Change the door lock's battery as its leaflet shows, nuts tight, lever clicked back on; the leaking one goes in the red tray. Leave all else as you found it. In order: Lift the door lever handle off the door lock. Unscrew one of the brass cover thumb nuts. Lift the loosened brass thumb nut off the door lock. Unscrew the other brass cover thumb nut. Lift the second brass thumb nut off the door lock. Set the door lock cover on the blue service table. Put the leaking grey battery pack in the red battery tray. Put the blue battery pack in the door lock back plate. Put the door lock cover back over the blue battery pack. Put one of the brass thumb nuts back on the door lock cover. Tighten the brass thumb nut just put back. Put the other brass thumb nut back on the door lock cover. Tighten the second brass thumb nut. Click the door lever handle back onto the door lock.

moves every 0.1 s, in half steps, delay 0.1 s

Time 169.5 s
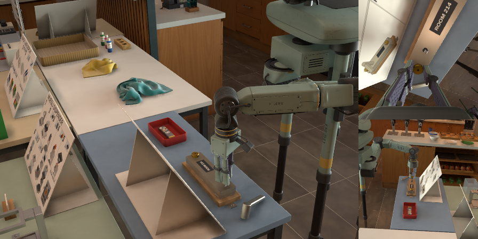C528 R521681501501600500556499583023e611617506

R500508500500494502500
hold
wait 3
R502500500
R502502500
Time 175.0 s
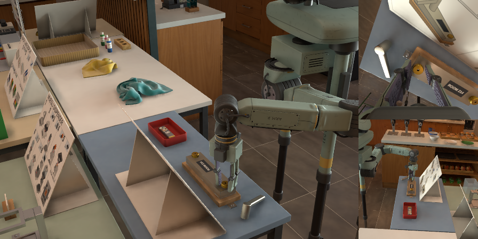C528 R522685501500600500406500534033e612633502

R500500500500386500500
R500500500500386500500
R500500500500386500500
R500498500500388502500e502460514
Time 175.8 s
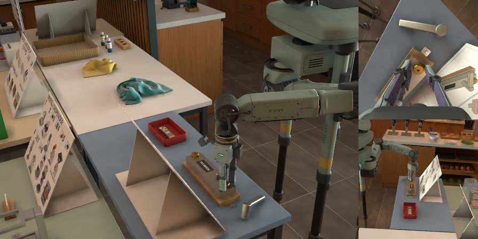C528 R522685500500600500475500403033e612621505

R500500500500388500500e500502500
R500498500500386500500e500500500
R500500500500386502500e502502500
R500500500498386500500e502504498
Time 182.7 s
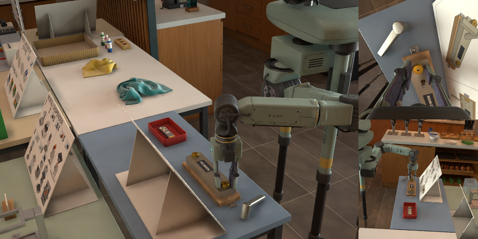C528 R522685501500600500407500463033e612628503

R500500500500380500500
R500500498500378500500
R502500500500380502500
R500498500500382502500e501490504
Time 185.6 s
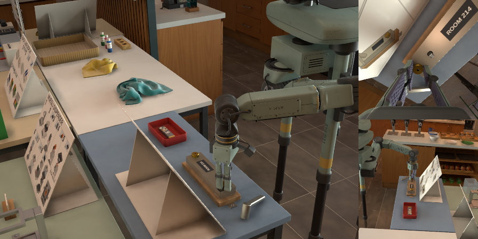C528 R522685501500600500543500590023e612617507

R500500500500574500500e502532488
R500500500500600500500
R500500500500612500500
R500500500500618500500
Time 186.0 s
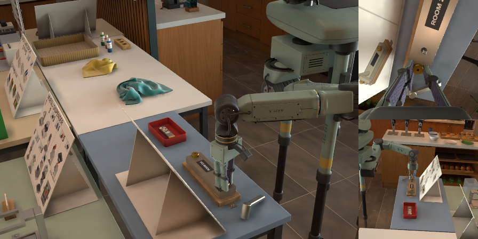C528 R522685500500600500585500553023e612624504

R500500500500622500500
R500500500500618500500
R500500502500618498500e495538489
R500500502500620498500
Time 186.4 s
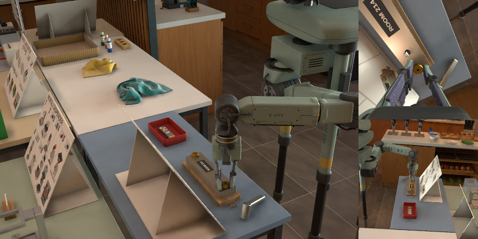C528 R522685500500600500595500469023e612632502

R500500502500620498500
R500500502500622500500
R500500502500618500500
R500500502500622498500e500496500
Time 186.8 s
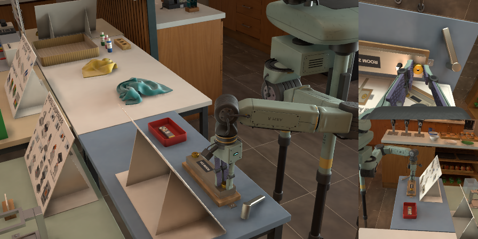C528 R522685500500600499537500407023e611638501

R500500502500620498500
R502500502500622498500
R502500500500618498500e500498500
R502500500500618498500e502486502
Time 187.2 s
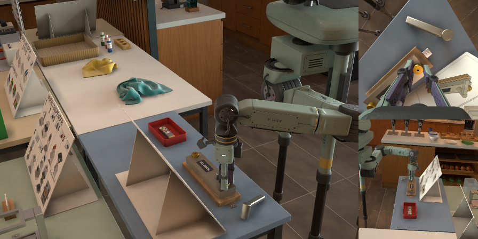C528 R521685500500600499451499413023e611638501

R502500500500618498500
R502500500500618498500e498512498
R502500500500620498500e502490502
R502500500500620498500e500488502
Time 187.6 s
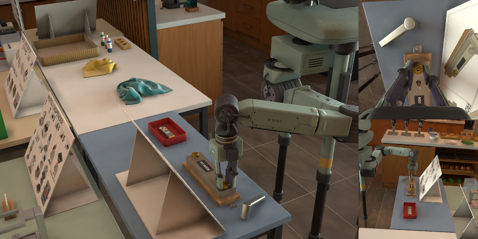C528 R521685501500600499402499480023e611638501

R502500500500620498500
R500500500500620498500e498496500
R500502500500618498500e498486502
R500502500498604498500
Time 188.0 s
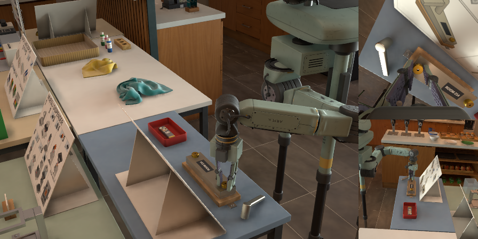C528 R522685501500600500422500563023e611637501

R500500500498582498500
R500500500500550500500
hold
hold
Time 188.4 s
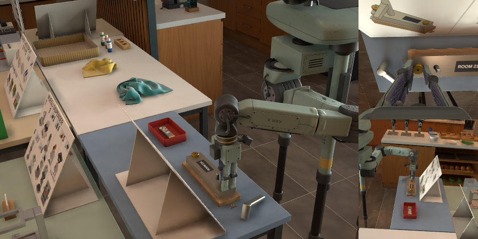C528 R522685501500600500461500592023e611639501

hold
R500500500500500500510
hold
hold
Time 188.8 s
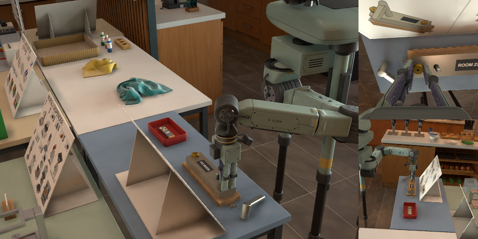C528 R522685501500600500462500592028e611639501

hold
hold
hold
R500500500500480500500
R500500500500442500500
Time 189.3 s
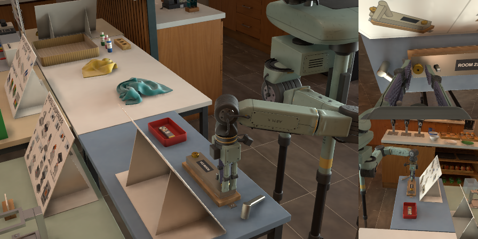C528 R522685501500600500460500592033e611638501

R500500500500410500500
R500500500500390500500
R500500498500384500500
R500500498500382500500
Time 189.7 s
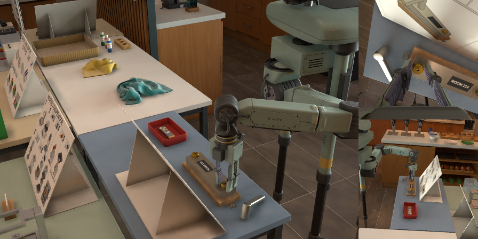C528 R522685501500600500412501547033e611633502

R500500500500382502500
R500500500500380502500
R502500500500380500500
R500498500500378500500e500458512
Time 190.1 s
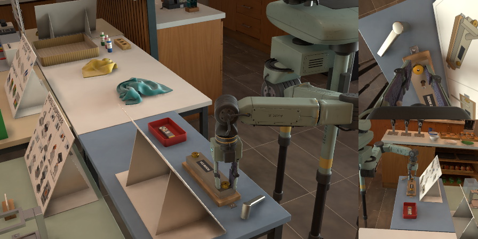C528 R522685501500600500407500463033e612626504

R500500500500380500500
R500500500500382502500e501484506
R500500500500380502500e501492504
R500500500500380500500e499488504
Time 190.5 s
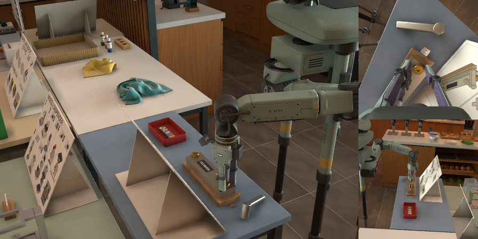C528 R522685501500600500470500405033e612621505

R500498500500382500500e498500500
R500498500500380500500
R500500500500380500500e500506498
R500500500500380500500e500504498
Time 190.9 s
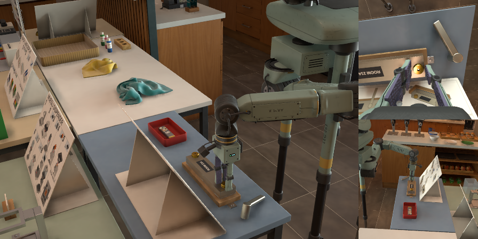C528 R522685500500600500554500416033e612620505

R500500500500382500500e500506498
R500500500500382500500e500500500
R500500500498378500500e500494502
R500500500498380500500e500504498
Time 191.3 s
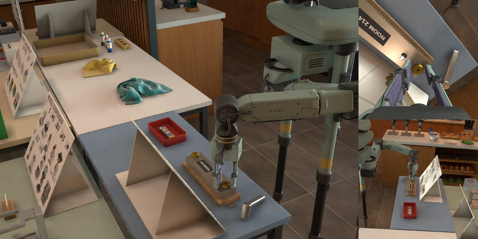C528 R522685500500600500599500487033e612620505

R500500500500380500500
R500500500500380502500e502508498
R500500500500388500500e502506498
R500500502500406500500
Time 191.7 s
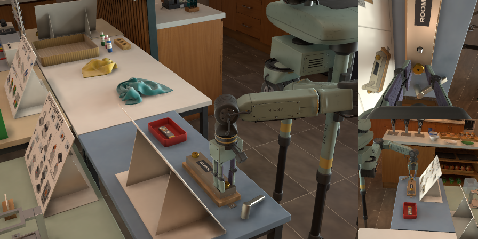C528 R522685501500600499574500567033e612621505

R500500500500434500500
R502500500500468500500
hold
hold
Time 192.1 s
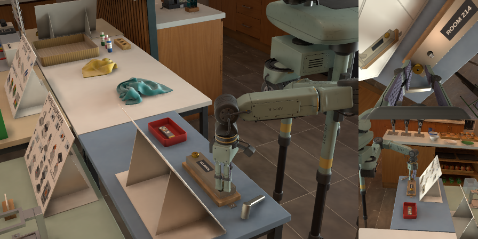C528 R522685501500600500542500591033e612618506

hold
R498500500500502500483
hold
R500500500
hold
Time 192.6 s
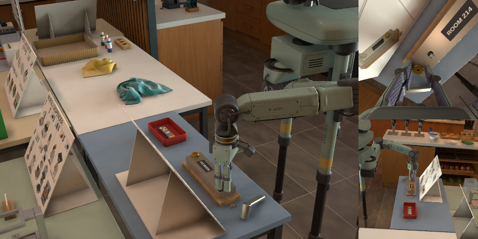C528 R522685501500600500543500590025e611618506

hold
hold
R500498500500500500491
hold
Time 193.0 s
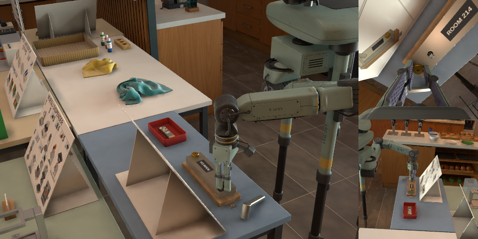C528 R522685501500600500543500590023e612619506

R500498500500520500500
R500498500500556500500
R500498500500588500500
R500500500500608500500
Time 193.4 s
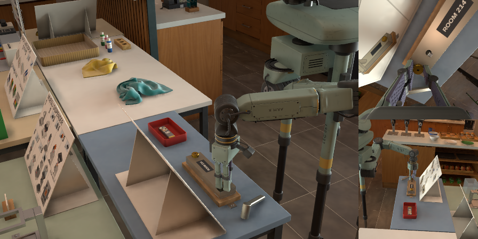C528 R522685501500600500566500576023e612622505

R500500500500614500500e500542486
R500500500500618500500
R500500500500620500500
R500500500500622500500
